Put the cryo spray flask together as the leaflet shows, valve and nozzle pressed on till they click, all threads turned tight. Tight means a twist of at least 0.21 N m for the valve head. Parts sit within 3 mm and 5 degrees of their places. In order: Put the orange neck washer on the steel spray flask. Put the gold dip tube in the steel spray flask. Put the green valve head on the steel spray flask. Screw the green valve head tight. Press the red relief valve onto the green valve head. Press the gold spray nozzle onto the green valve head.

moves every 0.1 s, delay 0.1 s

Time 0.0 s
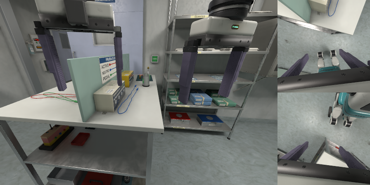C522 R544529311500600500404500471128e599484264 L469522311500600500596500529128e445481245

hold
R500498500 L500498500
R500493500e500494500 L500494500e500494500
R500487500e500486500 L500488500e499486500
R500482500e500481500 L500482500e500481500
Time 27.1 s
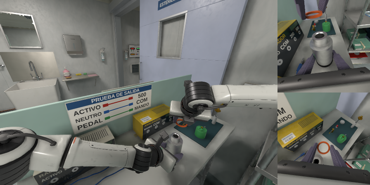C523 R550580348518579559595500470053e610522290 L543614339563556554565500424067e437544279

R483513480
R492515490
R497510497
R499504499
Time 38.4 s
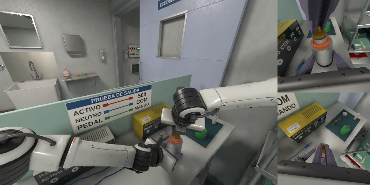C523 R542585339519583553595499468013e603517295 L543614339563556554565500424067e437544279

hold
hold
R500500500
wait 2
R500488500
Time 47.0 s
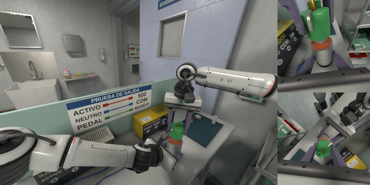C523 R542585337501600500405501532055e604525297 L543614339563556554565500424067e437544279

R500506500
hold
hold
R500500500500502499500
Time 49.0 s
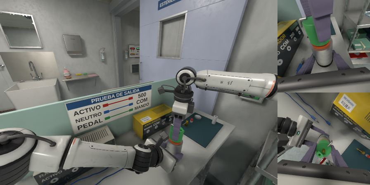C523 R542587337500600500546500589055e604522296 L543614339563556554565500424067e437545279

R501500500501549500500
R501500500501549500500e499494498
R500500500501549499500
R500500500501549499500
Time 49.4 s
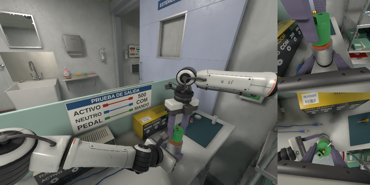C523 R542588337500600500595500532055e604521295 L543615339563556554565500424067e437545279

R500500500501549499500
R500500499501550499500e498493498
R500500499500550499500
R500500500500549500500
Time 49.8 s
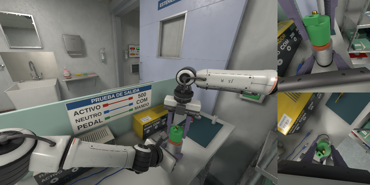C523 R542587337500600500586500449055e603518295 L543614339563556554565500424067e436545279

R500500500500549500500e498493499
R500500500500549500500
R500500499501549499500
R500500499501550499500
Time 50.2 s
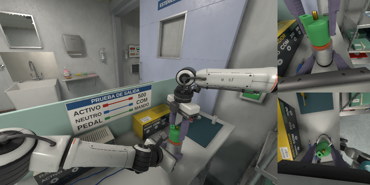C523 R542588338500600500528500404055e603516294 L543615339563556554565499424067e437545279

R500501500500547500540e496492498
R500501500500530500540
R500500500500512500540
R500500500500503500540
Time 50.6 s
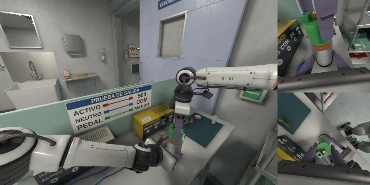C522 R542588337500600500467500405055e602513293 L543614339563556554565500424067e437545279

R500500500500500500526
hold
hold
hold
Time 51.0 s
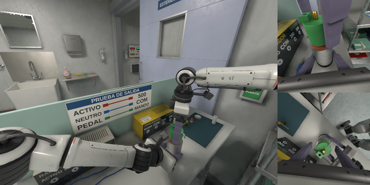C523 R542588337500600500462500407095e602513293 L543614339563556554565500424067e437544279

hold
hold
R500500500500478500500
R500500500500456500500
R500500500500449500500
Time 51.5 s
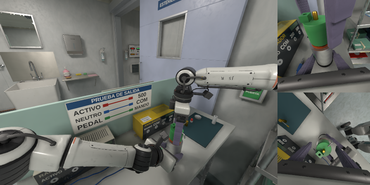C523 R542588337500600500476500403100e602514294 L543614339563556554565500424067e437545279

R500500500500449499500
R500500499500448500500e501503501
R500500499500448500500
R500499500500449500500
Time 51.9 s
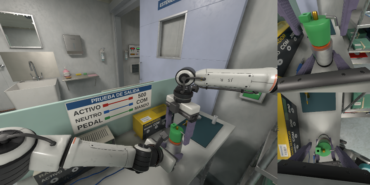C523 R542588337501600500552500415100e603517295 L543614339563556554565500424067e437545279

R500500500500449500500
R500500500500448500500
R500500499499448500500e500503501
R500500500499449500500
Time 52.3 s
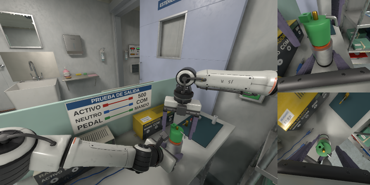C523 R542588337500600500595500468100e604520295 L543614339563556554565500424067e437545279

R500500500500449500500
R500500500500448500500
R500499500500448500500e500502501
R500500500500449500500
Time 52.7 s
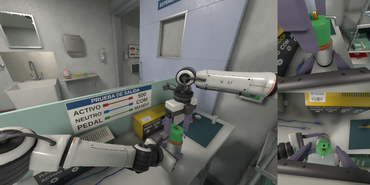C523 R542588337501600500589499545100e604522296 L543614339563556554565500424067e437544279

R500500499500449500500
R500500500500448500500
R500500500499448500500e500502501
R500500500499448500500
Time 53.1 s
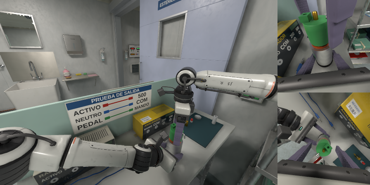C523 R542588337501600501520499598100e604524296 L543614339563556554565500424067e437545279

R499499500500448500500
R500500499500449500500
R500500499500449500500e500501500
R500500500500448500500
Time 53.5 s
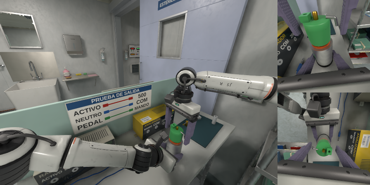C523 R542588337500600500452500588100e605526297 L543615339563556554565500424067e437545279

R500500500500448500500
R500500500499449499500
R500500500499449499500e498501502
R500500500500448500500
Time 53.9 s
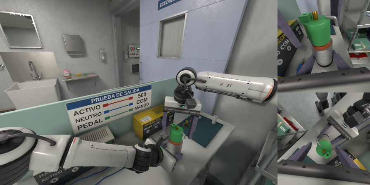C523 R542588337501600500402501517100e604527297 L543614339563556554565500424067e437544279

R500500499500448500460
R500500499500449500460
R500499500500452500460e500500500
R500500500500470500500
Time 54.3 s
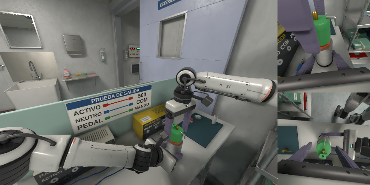C523 R542588337501600500413501450100e605529298 L543614339563556554565500424067e437545279

R500500500500490500474
R500500500
hold
hold
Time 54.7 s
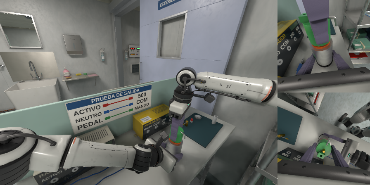C523 R542588337500600500437500422060e605528298 L543614339563556554565500424067e437545279

hold
hold
R500500500500523500500
R500500500500545500500
R500500500500551500500
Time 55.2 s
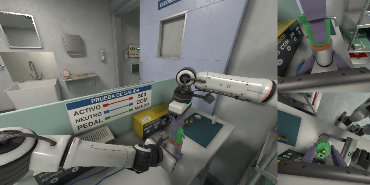C523 R542588337500600500427500432055e605528298 L543614339563556554565500424067e437545279

R500500500501551500500e499495499
R500500500501552500500
R500500500500552500500
R500500500500552500500
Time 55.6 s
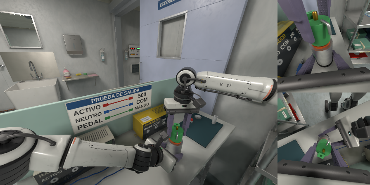C523 R542588337500600500400501494055e605527297 L543614339563556554565500424067e437545279

R500500500500552500500e499494499
R500500500500551500500
R500500500501551500500
R500500500501552500500
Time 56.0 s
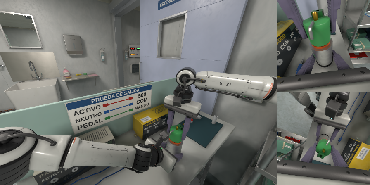C523 R542588337500600500433501574055e604525297 L543614339563556554565499424067e437544279

R500500500500552500500e499495499
R500500500500552500500
R500500500501552500500
R500500500501551500500
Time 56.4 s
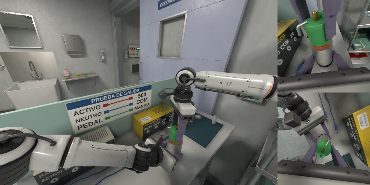C523 R542588337501600500497501600055e604524297 L543614339563556554565499424067e437544279

R500500500501551500500e499493498
R500500500501552500500
R500500500501552500500
R500500500501552499500
